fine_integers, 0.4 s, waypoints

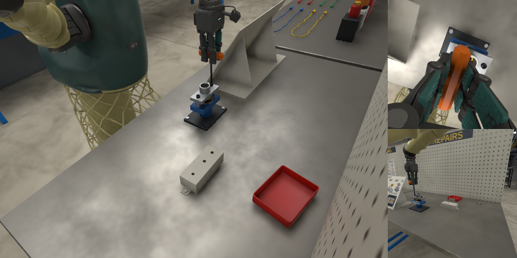R 605 -35 1083, 0 0 -100, 6 -100 0, 17. Base. Camera 1014 -677 1458, -46 58 -67, 82 57 -6
60463,-3549,108256,31390,932,-60,1650,0,0,0

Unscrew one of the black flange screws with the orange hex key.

60481,-3555,107933,30187,8670,-7,0,-3,3,-1
